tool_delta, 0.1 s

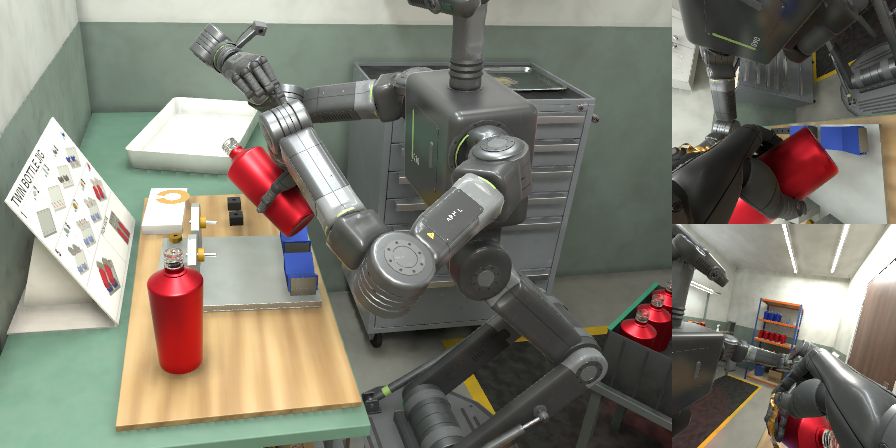R -87 395 1258, 64 68 -36, 18 -59 -79, 0, tips 14 41 125, 16 53 126, 6 44 68, -10 41 61, -21 40 55. L -80 546 1136, -45 87 21, -56 -10 -82, 70, tips 15 0 124, 21 -85 126, 4 -85 126, -12 -86 122, -27 -89 109. Base. Camera 762, 2 46 89, 100 -5 0

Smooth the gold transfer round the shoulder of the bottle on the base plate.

R496507487500502500500t501506498i501495498m500500500r500500500l500500500 L500500497499503501485t496445489i499530494m501517497r501509500l501503501 B500500500
